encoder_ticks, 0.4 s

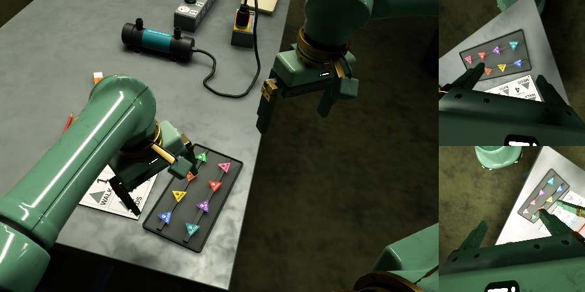R joints 115 3 -87 91 -111 114 -129, 408 56 240, 0 0 -100, 0 100 0, 110. L joints 79 65 -72 113 128 -104 91, 431 271 108, -6 -25 -96, -22 95 -24, 110. Torso joints 305. Camera 92 387 647, 55 -35 -76, -41 -91 12
3357,2085,1054,3084,785,3346,580,110,2952,2788,1234,3334,3510,867,3085,110,305

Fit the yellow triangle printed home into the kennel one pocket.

3355,2085,1054,3084,785,3345,580,110,3095,2642,1058,3309,3429,849,3151,110,306
